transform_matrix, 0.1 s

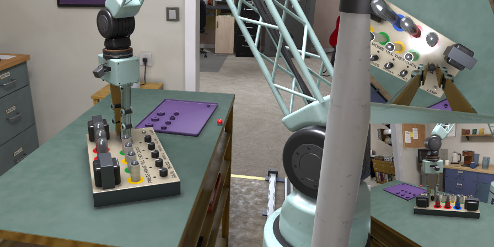R 713 -196 93, 0 0 -100, 93 -38 0, 28. Base. Camera -98 750 595, 48 -80 -37, -86 -52 -1
matrix: 0.379 0.925 0.003 0.713 0.925 -0.379 -0.001 -0.196 0.000 0.003 -1.000 0.093; gripper: 0.028
base: 0.000 0.000 0.000

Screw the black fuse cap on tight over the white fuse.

matrix: 0.049 0.999 0.003 0.713 0.999 -0.049 0.000 -0.196 0.001 0.003 -1.000 0.093
